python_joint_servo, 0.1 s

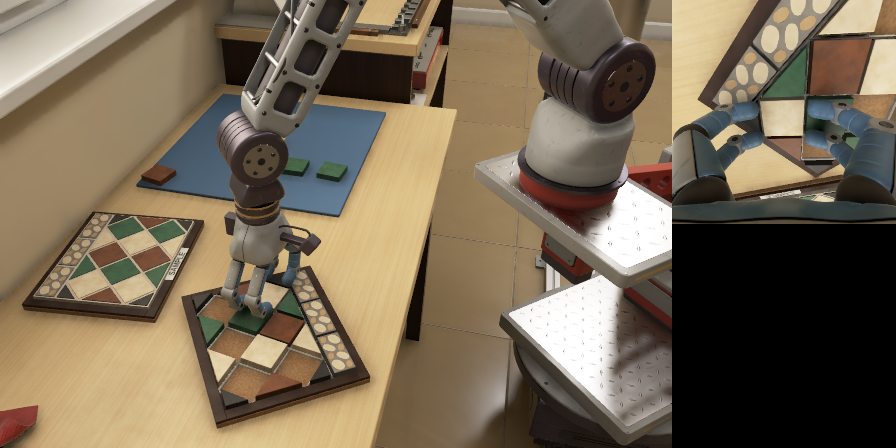R joints 4 41 107 0 32 -42, 847 -40 17, -1 0 -100, 79 61 -1, 48, tips 18 -32 131, 18 31 130, -18 31 130, -18 -31 131. Torso joints 317. Base. Camera 1085 645 670, -37 -72 -59, -89 46 0
arm.servo_j([0.074, 0.723, 1.871, -0.002, 0.555, -0.734])
arm.gripper.move(0.048)
arm.move_thumb(0.018, -0.032, 0.131)
arm.move_index(0.018, 0.031, 0.130)
arm.move_middle(-0.018, 0.031, 0.130)
arm.move_ring(-0.018, -0.031, 0.131)
torso.move(0.317)
base.move(0.000, 0.000, 0.000)

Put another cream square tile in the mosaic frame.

arm.servo_j([0.077, 0.719, 1.875, -0.003, 0.557, -0.737])
arm.gripper.move(0.049)
arm.move_index(0.018, 0.032, 0.130)
arm.move_middle(-0.018, 0.033, 0.131)
